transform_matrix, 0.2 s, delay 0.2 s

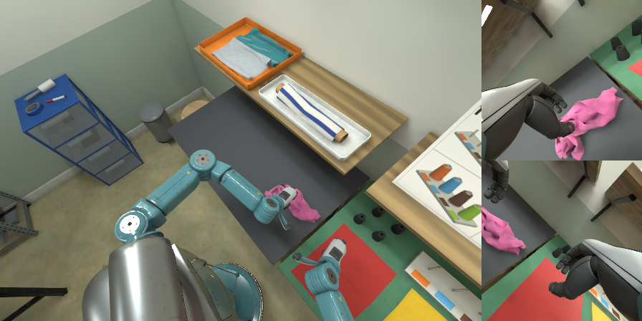R 541 -155 161, 11 3 -99, 99 11 12, 30, tips 15 25 124, 21 69 126, 4 69 125. L 557 79 145, 12 3 -99, -96 -25 -12, 31, tips 15 -24 124, 21 -70 125, 4 -70 125. Base. Camera 300 -132 1073, 21 47 -86, 79 -59 -13
right matrix: -0.109 0.988 0.113 0.541 0.994 0.106 0.034 -0.155 0.021 0.116 -0.993 0.161; gripper: 0.030; thumb: 0.015 0.025 0.124; index: 0.021 0.069 0.126; middle: 0.004 0.069 0.125
left matrix: 0.251 -0.961 0.118 0.557 -0.968 -0.250 0.027 0.079 0.004 -0.121 -0.993 0.145; gripper: 0.031; thumb: 0.015 -0.024 0.124; index: 0.021 -0.070 0.125; middle: 0.004 -0.070 0.125
base: 0.000 0.000 0.000

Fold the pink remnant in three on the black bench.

right matrix: -0.062 0.986 0.152 0.532 0.998 0.062 0.007 -0.188 -0.002 0.153 -0.988 0.193; thumb: 0.015 0.024 0.124
left matrix: 0.405 -0.902 0.150 0.571 -0.914 -0.400 0.066 0.051 0.000 -0.164 -0.987 0.137; gripper: 0.032
